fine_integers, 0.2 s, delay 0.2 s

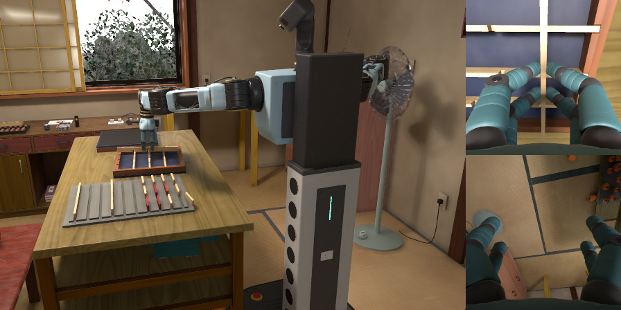R 458 -238 151, 0 0 -100, 26 97 0, 102, tips 18 -59 131, 19 59 131, -19 59 131, -19 -59 131. L 550 468 59, 0 5 -100, 99 -15 -1, 0, tips 18 8 130, 19 -8 131, -19 -7 131, -19 8 130. Base. Camera -1193 705 587, 89 -32 -31, -34 -94 0
45768,-23756,15131,4036,31120,10,10211,1839,-5941,13094,1857,5890,13119,-1857,5891,13119,-1857,-5945,13105,54966,46796,5905,-23551,-20279,-477,0,1840,778,12955,1857,-753,13081,-1857,-737,13078,-1857,801,13004,0,0,0

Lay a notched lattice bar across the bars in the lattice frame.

45756,-23750,15139,4036,31120,3,10187,1845,-5936,13098,1857,5864,13080,-1857,5864,13080,-1857,-5862,13081,54874,46420,5255,-23482,-20257,-612,0,1840,-1923,11254,1857,3438,9289,-1857,3426,9440,-1857,-3154,9608,8,-16,2
